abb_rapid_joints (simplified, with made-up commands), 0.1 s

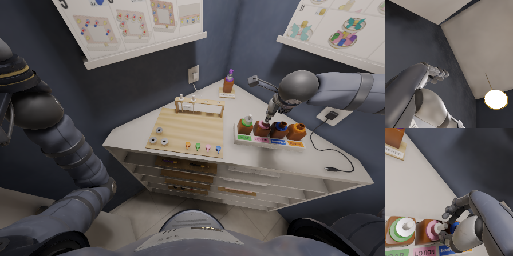R joints 123 64 -123 129 -118 88 -78, 470 -319 1020, 0 -5 -100, 79 -61 3, 21, tips 15 29 124, 24 65 125, 6 65 125, -10 41 63, -22 40 58. L joints 30 13 8 141 -27 1 108, 344 219 1435, 32 -63 70, 20 -68 -71, 96, tips 15 12 123, 21 -106 124, 4 -106 125, -13 -107 122, -28 -104 102. Torso joints 688. Camera 126 -4 1393, 62 -3 -78, -4 -100 0
T_ROB_R: MoveAbsJ [123.4,63.7,-123.2,129.4,-118.5,88.4,-77.9], v10, fine, tool0;
T_ROB_R: g_MoveTo 21.4;
T_ROB_R: Set_thumb [15.1,28.7,124.0];
T_ROB_R: Set_index [24.0,65.2,125.2];
T_ROB_R: Set_middle [5.7,64.9,125.4];
T_ROB_R: Set_ring [-9.8,41.2,63.5];
T_ROB_R: Set_little [-21.9,39.8,57.6];
T_ROB_L: MoveAbsJ [30.5,12.5,7.6,140.7,-26.5,1.0,108.2], v10, fine, tool0;
T_ROB_L: g_MoveTo 96.0;
T_ROB_L: Set_thumb [15.1,12.0,123.1];
T_ROB_L: Set_index [21.1,-105.7,124.2];
T_ROB_L: Set_middle [4.0,-106.2,125.3];
T_ROB_L: Set_ring [-12.5,-106.9,121.5];
T_ROB_L: Set_little [-28.1,-104.4,102.2];
Set_torso [688.0];

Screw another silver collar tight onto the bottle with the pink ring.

T_ROB_R: MoveAbsJ [125.6,62.3,-120.3,129.1,-114.1,89.6,-80.2], v200, fine, tool0;
T_ROB_R: g_MoveTo 21.3;
T_ROB_R: Set_thumb [15.2,28.4,124.1];
T_ROB_R: Set_index [24.0,64.8,125.2];
T_ROB_R: Set_middle [5.7,65.0,125.4];
T_ROB_R: Set_ring [-9.8,41.2,65.5];
T_ROB_R: Set_little [-21.0,39.5,58.2];
T_ROB_L: MoveAbsJ [30.4,12.5,7.6,140.6,-26.5,1.1,108.2], v10, fine, tool0;
